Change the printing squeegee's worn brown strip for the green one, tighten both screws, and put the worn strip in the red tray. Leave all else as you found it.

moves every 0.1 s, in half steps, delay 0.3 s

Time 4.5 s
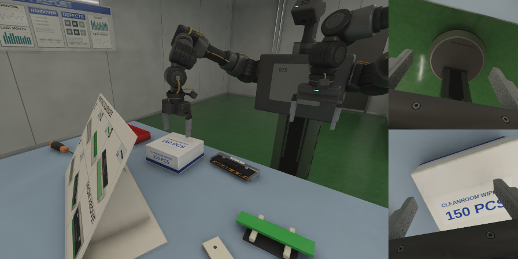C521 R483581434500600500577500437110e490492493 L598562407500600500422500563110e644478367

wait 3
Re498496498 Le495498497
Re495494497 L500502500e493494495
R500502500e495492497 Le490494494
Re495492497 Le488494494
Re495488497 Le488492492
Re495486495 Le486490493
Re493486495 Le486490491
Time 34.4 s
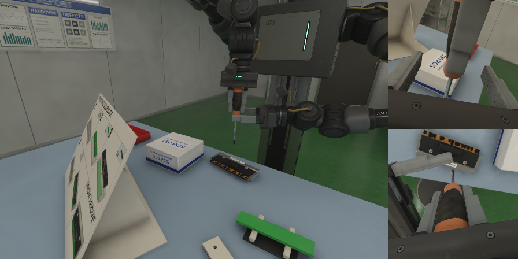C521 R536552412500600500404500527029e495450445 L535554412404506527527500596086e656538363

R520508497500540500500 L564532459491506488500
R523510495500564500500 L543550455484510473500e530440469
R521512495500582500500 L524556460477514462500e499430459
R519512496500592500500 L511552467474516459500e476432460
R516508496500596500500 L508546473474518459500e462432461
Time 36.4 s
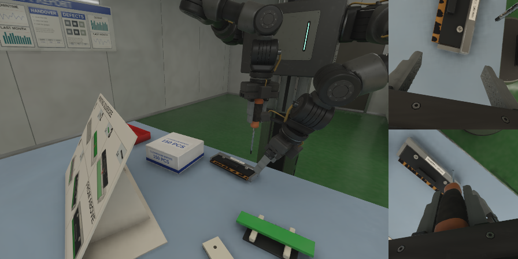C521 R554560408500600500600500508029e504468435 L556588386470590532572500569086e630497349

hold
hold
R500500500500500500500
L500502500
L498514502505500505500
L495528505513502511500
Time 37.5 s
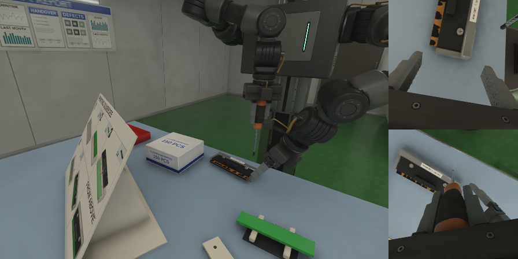C521 R555561408500600500600500499029e505468434 L555596387461582542573500568086e636507350

L490520510
L495512507
L498504502
hold
hold
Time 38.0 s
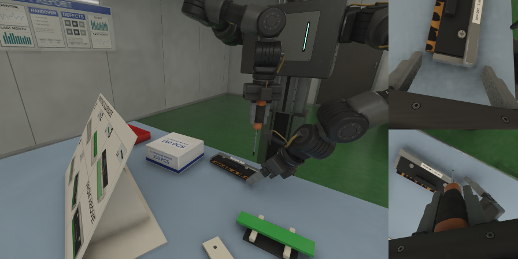C521 R555561408500600500600500499029e505468434 L553601390458579545573501568086e635513352

hold
L500498500500500498460
L500500500500500500460
L500500500500500500460
L500500500500500500460
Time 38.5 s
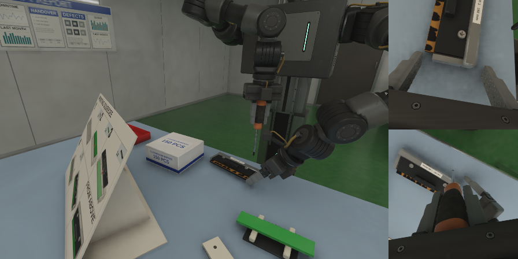C521 R555561408500600500600500499029e505468434 L553601390458579545573500568086e635513352

L500498500500500500460
L500500502500500500490
L500500502500500500490
L500500502500500500490
hold
hold
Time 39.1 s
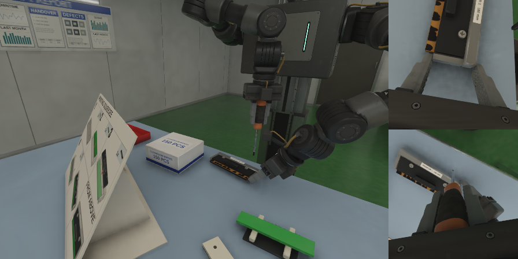C521 R555561408500600500600500499029e505468434 L553601390458579545573500568058e635513352

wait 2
R486504485
R475508471
R472510465
R474510467
R477510472
R481510478
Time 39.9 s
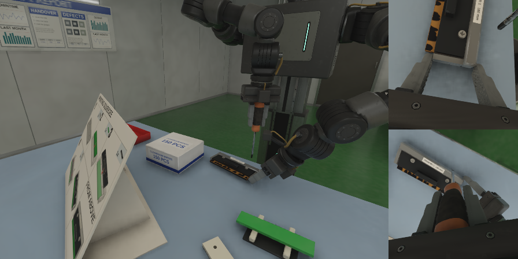C521 R551563404500600500600500499029e504470434 L553601390458579545573500568058e635513352

R486512485
R491510490
R497508495
R500506498
R500510500
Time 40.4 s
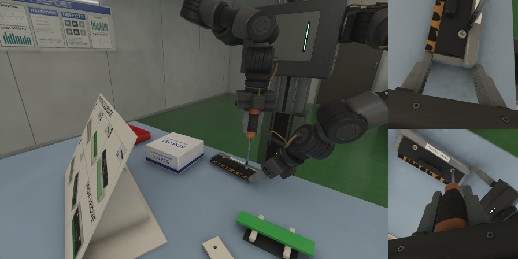C521 R546566398500600500600500499029e504472434 L553601390458579545573500568058e635513352

R500514502500492500500
R500510502500456500500
R498508502500416500500e506482499
R498508502500390500500e512474497
R498508502500380500500e516472496
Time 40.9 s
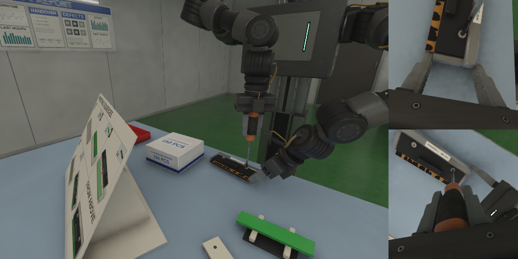C521 R546567398500600500599500511029e504473434 L553601390458579545573500568058e635513352

R498506500500376500500e518474496
R496506501500374500500
R498506500500374500500
R498506500500374502500e522470497
R498506500498374502500e519484496
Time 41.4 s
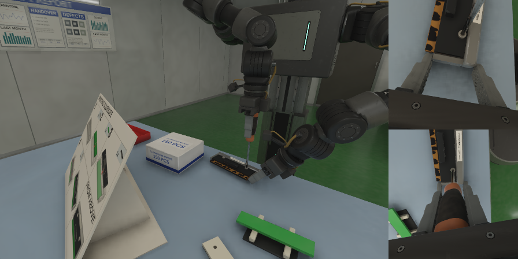C521 R546568398501600500530500595029e507465434 L553601390458579545573500568058e634513352

R498506498498374502500
R498506498500376500500e503506497
R498506498500374500500e500506498
R500504498498374500500e500508498
R500504498498376500500e502508498
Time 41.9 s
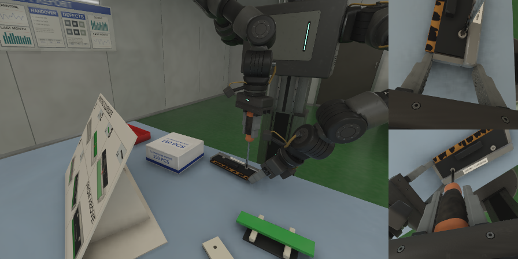C521 R546568398500600500436500577029e510461433 L553601390458579545573500568058e634513352

R500504498498376500500
R500504498498374500500e503506497
R502504500498374500500
R502504500498374500500e502508498
R502504500498376500500e502508498
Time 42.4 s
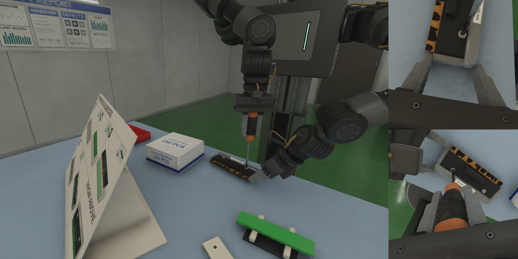C521 R546567397500600500403500475029e511461433 L553601390458579545573500568058e635513352

R502504500500376500500e502506498
R500504500500376500500e496502501
R500504502500374500500e500500500
R500504502500376500500e498504500
R500504502500384500500
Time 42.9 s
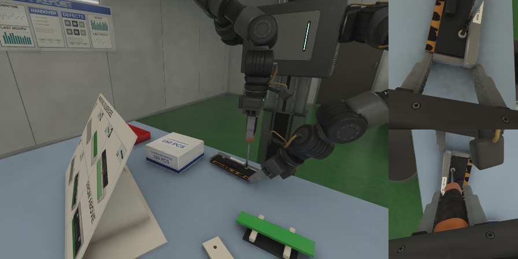C521 R546567397500600500491500400029e511461433 L553601390458579545573500568058e635513352

R500504502500426500500
R500504500500470500500
hold
hold
hold
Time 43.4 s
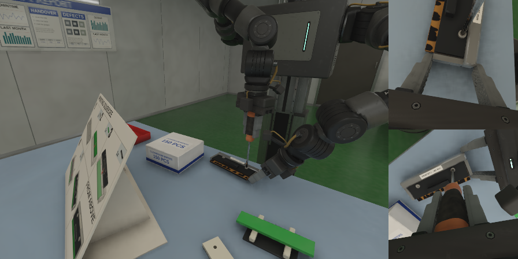C521 R546567397500600500555500416029e512460433 L553601390458579545573500568058e635513352

R500494500
R500484500500508500500
R500484500500542500500
R498492500500582500500
R498498500500610500500
R498500498500620500500
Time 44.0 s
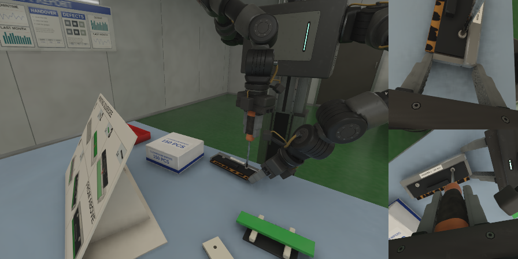C521 R547566397500600500551500414029e511459433 L553601390458579545573500568058e635513352

R500500498500624500500
R500500500498624500500
R498498500498626500500
R496500501500624500500
R498500502502626500500
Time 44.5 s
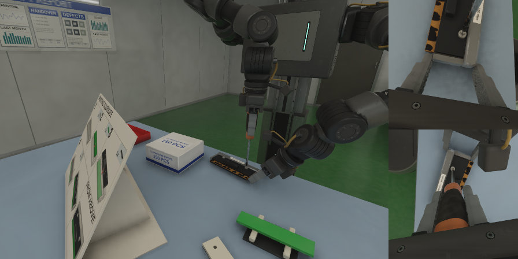C521 R546565397500600500454500411029e506466434 L553601390458579545573500568058e635513352

R500500502500626500500e494508501
R498500502500622500500e500500500
R498498502500622500500e502498500
R498498502500626500500e500502500
R500498502500626500500e502498500
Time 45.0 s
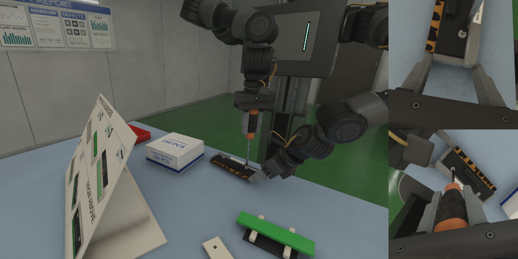C521 R546565397500600500400500502029e504471434 L553601390458579545573500568058e635513352

R500500502500624500500e500498500
R501500504500624500500e502496500
R501498504500624500500e502498500
R500498502500624500500e502498500
R502498500500624500500e500500500
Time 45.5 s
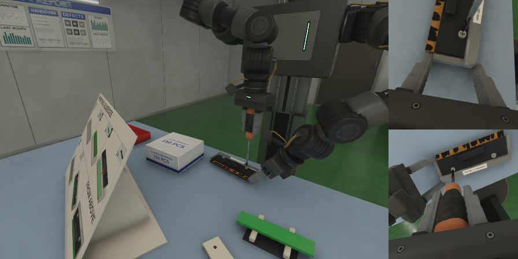C521 R546565398500600500468500595029e504471434 L553601390458579545573500568058e635512352

R502500502500626498500e498504500
R502500502500626498500e500500500
R500498500500616500500
R500498500500576500500
hold
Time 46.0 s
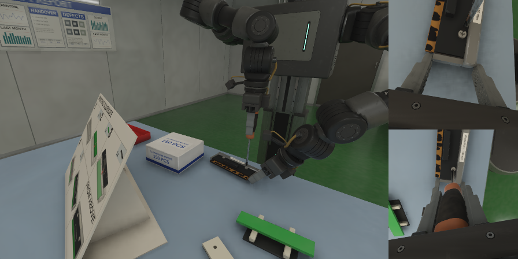C521 R546565398500600500563500578029e504471434 L553601390458579545573500568058e635512352

hold
hold
R502502502
R502506502
R502514502
R500518502500494500500
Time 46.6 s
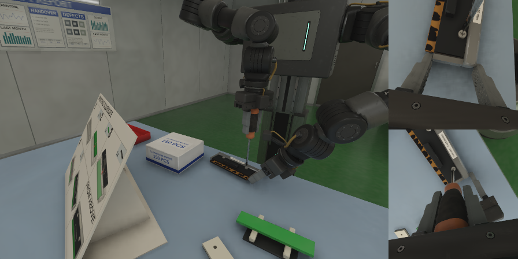C521 R546565398500600500590500543029e503473434 L553601390458579545573500568058e635513352

R500512500500458500500
R500506500502418500500e508478498
R500506500502390500500
R500506502500378500500
R500506502500372500500
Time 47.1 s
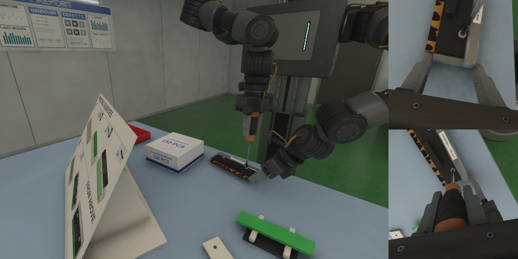C521 R546567398500600500581500559029e504472434 L553601390458579545573500568058e635513352

R498506500500374500500e518474496
R498506500500374500500
R500506500500374500500
R500506500500374500500e522470497
R500506498500374500500e516484496
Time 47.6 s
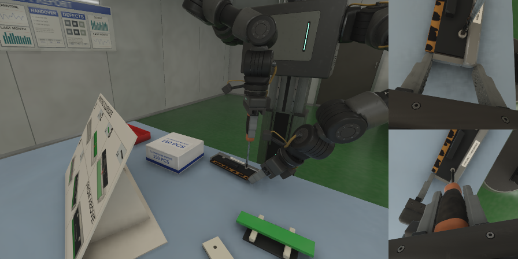C521 R546567398500600500486500599029e507465433 L553601390458579545573500568058e634513352

R500506500500374500500e508494498
R502506500500374500500e503506497
R502506500500372500500e502506498
R502506500500374500500e502506498
R502506500500374500500e502508498
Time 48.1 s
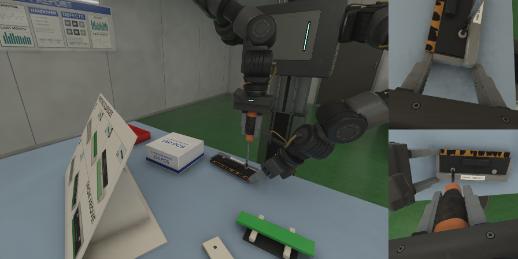C521 R546567397500600500405500531029e511461433 L553601390458579545573500568058e634513352

R502506500500374500500
R502506500500374498500e498502500
R502506502500374498500e494504501
R502504502500374498500e498510498
R502504502500374500500e498510498
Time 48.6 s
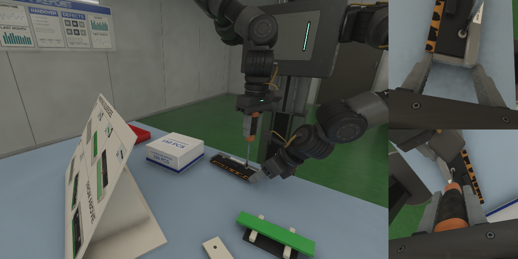C521 R546567397500600500431500428029e512460433 L553601390458579545573500568058e634513352

R502504502500374500500
R502504502500382498500
R500494502500422498500
R502484502500476500500
R502484500502536500500
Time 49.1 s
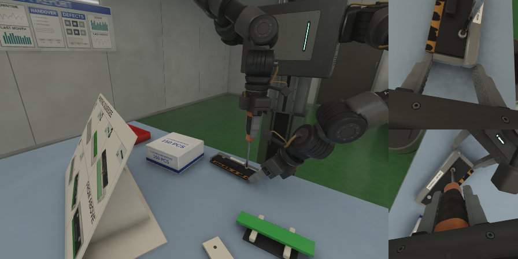C521 R546567397500600500534500406029e512459433 L553601390458579545573500568058e635513352

R500492500500582500500
R498498498500608500500
R498500498500618500500
R498500500500624500500
R498500500500626500500
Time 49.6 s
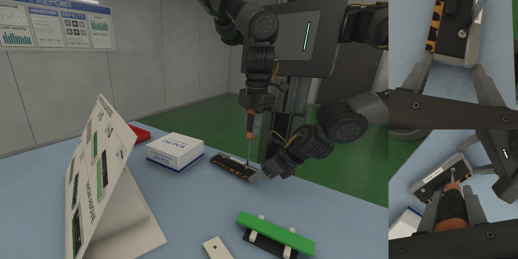C521 R547565397500600500518500402029e510460433 L553601390458579545573500568058e635513352

R498500500500624500500
R500500500500624500500e492522500
R498498500500626500500
R500498502500626500500
R498500502500624500500e492518502
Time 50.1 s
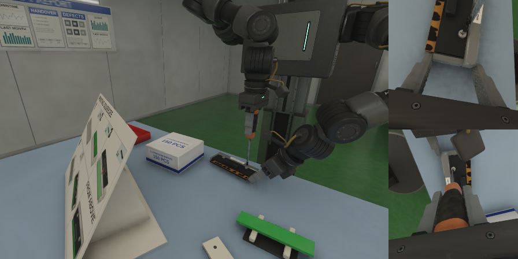C521 R546565397500600500414500448029e506468434 L553601390458579545573500568058e635513352

R498500502500624502500e498502500
R498498502500624502500e500500500
R500498502500624500500e502498500
R500500502500624500500e498502500
R500500502500624500500e502496500
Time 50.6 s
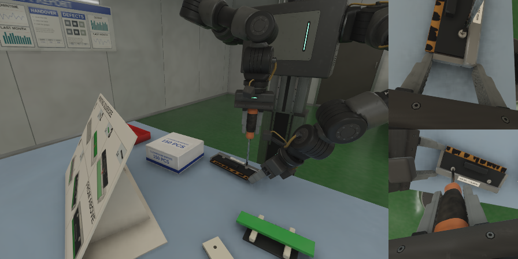C521 R546565398500600500411500545029e504471434 L553601390458579545573500568058e635513352

R501500504500624500500e500500500
R502498502500624500500e502494500
R502498502500624500500
R502498502500624500500e500498500
R500500502500626500500e500500500
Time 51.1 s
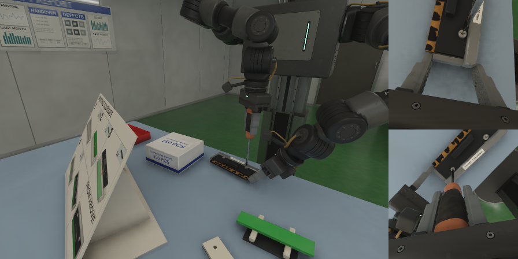C521 R546565398500600500513500599029e504471434 L553601390458579545573500568058e635513352

R502500500500618500500e504490499
R502500500500574500500
R500498500500528500500
hold
hold
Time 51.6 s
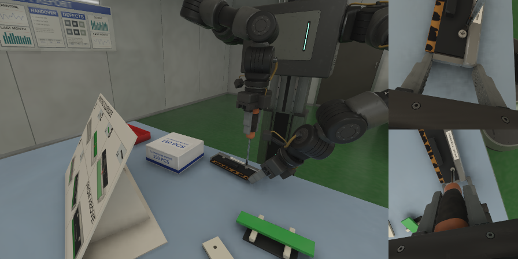C521 R546565398500600500589500545029e504470434 L553601390458579545573500568058e634512352

hold
R500512500
R500522500500494500500
R500518500500458500500e507500496
R500506500500418500500e510480498
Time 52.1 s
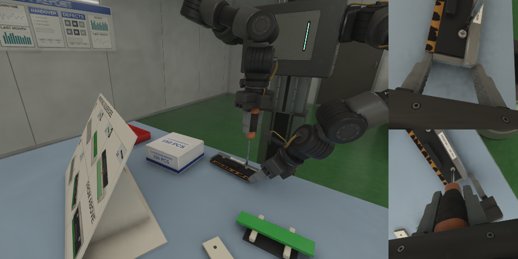C521 R546565398500600500590500543029e504471434 L553601390458579545573500568058e634512352

R500506500500390500500
R500506500500380500500e512472499
R498506500500374498500
R498506500500374500500
R500504500500372500500e520470497
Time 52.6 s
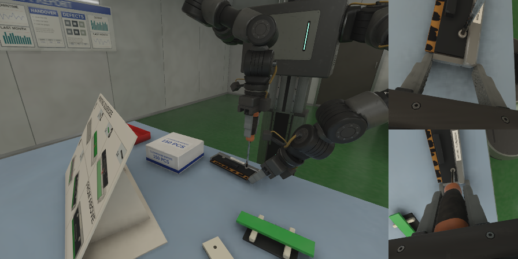C521 R546567398500600500541500591029e507467433 L553601390458579545573500568058e634513352

R500504500500374500500
R500504500500374500500e510490498
R500504500498374500500e502506498
R500504498500372500500
R500504498500372500500e498502500
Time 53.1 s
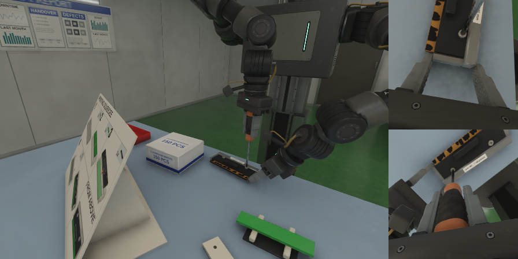C521 R546567398500600500436500577029e511461433 L553601390458579545573500568058e634513352

R500504500500374500500
R500504500500376500500e496504501
R502504500500374498500e500508498
R502504500500374498500e500508498
R502504500500374498500e500508498
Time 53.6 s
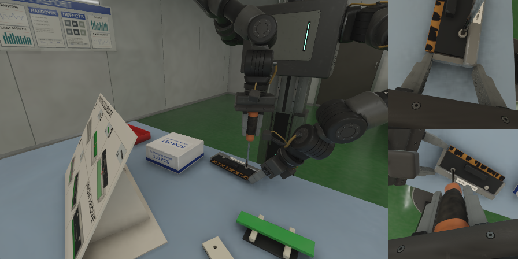C521 R546567397500600500401500486029e511460433 L553601390458579545573500568058e635513352

R502504500498374500500
R502504502500374498500e498502500
R502504502500374498500e494504501
R502504502500374498500e494504501
R502502502500382498500
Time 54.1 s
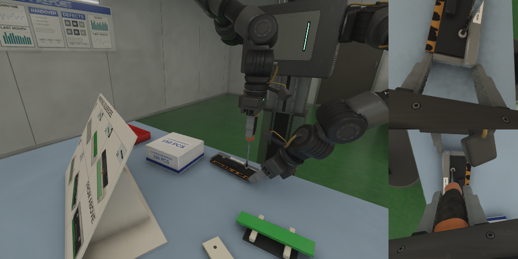C521 R546567397500600500469500405029e512460433 L553601390458579545573500568058e635513352

R502494502500424500500
R502484500500476500500
R500484500500536498500
R498492500500582498500
R496498501500610500500
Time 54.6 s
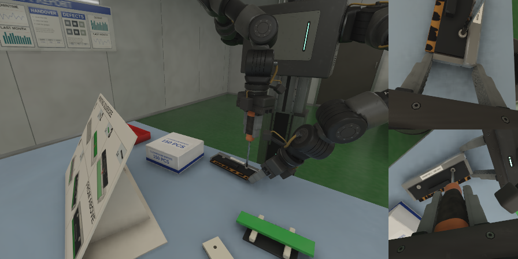C521 R547566397500600500554500416029e513458433 L553601390458579545573500568058e635513352

R498498498500620502500
R500500498500624500500
R500500500500624500500
R498500500500624500500
R498500500500626500500e488516503
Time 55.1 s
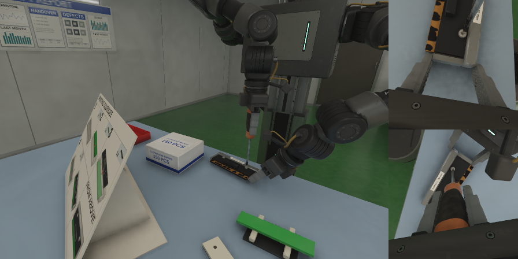C521 R546565397500600500465500406029e508464434 L553601390458579545573500568058e635513352

R498500500500624500500
R500498502500624500500
R498498502500624500500e490516502
R498500502500626500500e498504500
R500500502502624500500e502498500
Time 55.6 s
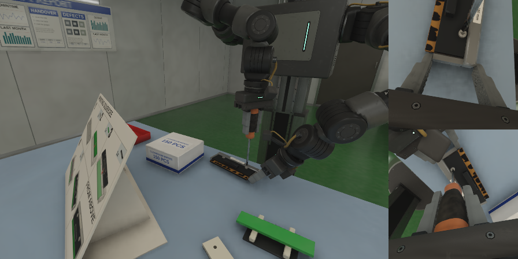C521 R546565397500600500402500480029e504470434 L553601390458579545573500568058e635513352

R501498504502624500500e502498500
R500498502500624500500
R500500502500624500500e500500500
R500500502500624500500e502496500
R500498502500624500500e504492499
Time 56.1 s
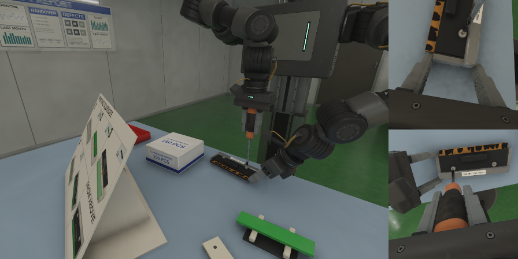C521 R546565398500600500448500586029e503471434 L553601390458579545573500568058e634513352

R502498502500624500500e500502500
R502498502502624500500e502496500
R502500502502626500500e500500500
R502498500500618500500e502494500
R502500500500574500500
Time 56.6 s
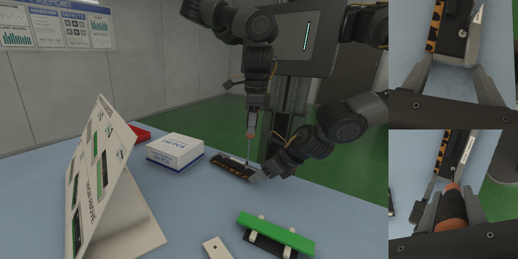C521 R546565398500600500554500584029e504471434 L553601390458579545573500568058e635513352

R500500500500530500500
hold
hold
R500498500
hold
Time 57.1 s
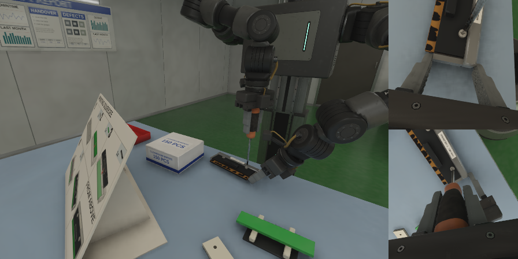C521 R547565398500600500591500542029e504471434 L553601390458579545573500568058e635513352

hold
R500498500
hold
hold
R500498502
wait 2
R498512500
R498524500500492500500
R498520500500458500500e507502496
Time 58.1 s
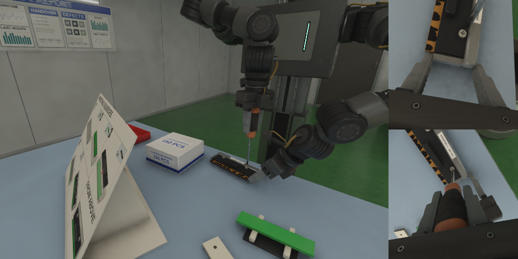C521 R547564398500600500590500543029e504470434 L553601390458579545573500568058e635513352

R498508500500418500500e510480498
R498506502498390500500e514476497
R500504500498378500500
R500504500500374500500
R500504498500376500500e520468497
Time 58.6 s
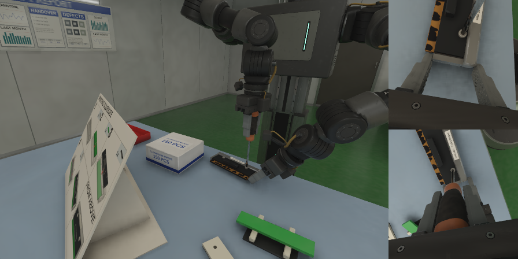C521 R546567398500600500568500573029e505468434 L553601390458579545573500568058e634513352

R500504500500374500500
R500504500500374500500
R500504500500374500500e510490498
R500504500500374500500e504498499
R500504500498374500500e500500500
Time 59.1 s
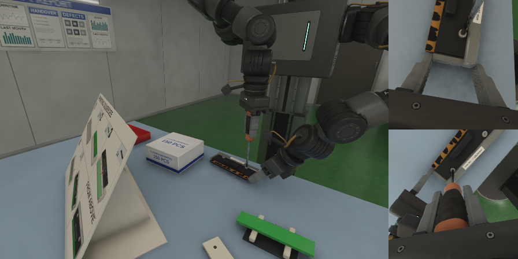C521 R546567398500600500454500589029e510461433 L553601390458579545573500568058e634513352

R500504500500372500500e498502500
R500504500500372500500
R502504500500374500500e502504498
R502504500500374500500e498510498
R502504500500374500500e498510498
